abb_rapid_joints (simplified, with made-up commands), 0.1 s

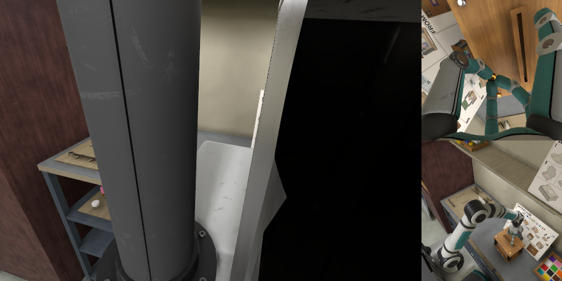R joints 8 31 104 0 45 -112, 585 -78 204, 0 0 -100, -25 97 0, 8, tips 0 -11 132, 89 -29 145, 7 10 132, -7 10 132, -89 -29 145. Torso joints 824. Base. Camera -141 131 486, 87 19 -46, 25 -97 6
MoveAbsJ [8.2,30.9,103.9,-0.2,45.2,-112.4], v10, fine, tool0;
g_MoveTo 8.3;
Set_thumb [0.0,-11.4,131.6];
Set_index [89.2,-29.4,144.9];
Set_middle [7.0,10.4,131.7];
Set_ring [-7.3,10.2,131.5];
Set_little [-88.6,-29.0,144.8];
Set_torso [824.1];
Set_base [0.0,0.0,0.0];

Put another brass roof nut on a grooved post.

MoveAbsJ [8.1,30.9,103.9,-0.3,45.2,-112.3], v200, fine, tool0;
g_MoveTo 0.0;
Set_thumb [0.0,2.2,120.1];
Set_index [89.3,-29.4,144.8];
Set_middle [-0.7,-0.9,120.8];
Set_ring [0.5,-0.4,120.9];
Set_little [-88.6,-29.1,144.7];
Set_base [-0.2,-26.3,0.0];
